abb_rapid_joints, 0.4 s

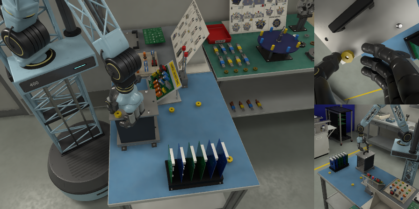R joints -31 24 -8 121 4 42 -9, 528 201 230, -11 -6 -99, 87 47 -12, 43, tips 0 -70 176, 30 -2 169, 0 -4 168, -30 -2 169. Torso joints 630. Base. Camera 1075 30 928, -58 33 -75, 53 85 -4
MoveAbsJ [-30.6,24.5,-8.4,120.8,4.4,42.1,-9.1], vmax, fine, tool0;
g_MoveTo 43.3;
Set_thumb [0.0,-70.3,175.5];
Set_index [30.3,-2.2,168.8];
Set_middle [0.0,-3.7,168.0];
Set_ring [-30.3,-1.7,168.7];
Set_torso [629.7];
Set_base [0.0,0.0,0.0];

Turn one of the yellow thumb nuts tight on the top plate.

MoveAbsJ [-33.3,27.0,-9.3,116.4,5.7,44.3,-6.9], vmax, fine, tool0;
g_MoveTo 42.4;
Set_thumb [0.0,-67.7,175.4];
Set_index [30.3,-1.8,169.3];
Set_middle [0.0,-3.5,167.6];
Set_ring [-30.3,-0.9,169.2];
Set_base [-0.3,0.0,0.1];
